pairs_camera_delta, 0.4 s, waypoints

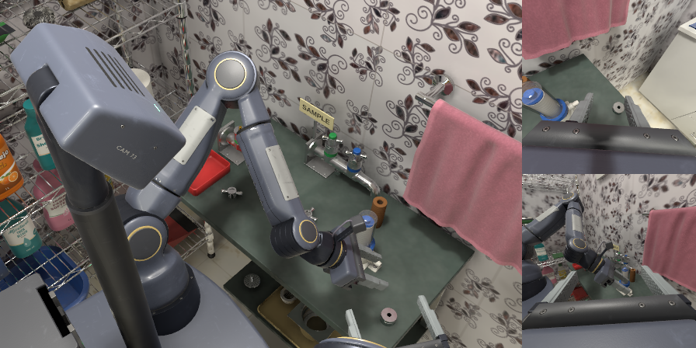R 204 223 910, -17 -69 70, 98 -17 7, 110. L 235 195 1134, 78 37 50, 7 75 -66, 54. Base. Camera 1123, 0 -66 -75

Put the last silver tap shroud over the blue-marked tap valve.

R: position x=+0 y=+0 z=+0 rotation rx=+0.0 ry=+0.0 rz=-0.1 | L: position x=+19 y=+73 z=+36 rotation rx=-0.2 ry=+5.2 rz=+5.7 | base forward=+0 left=+0 turn_left=+0.0
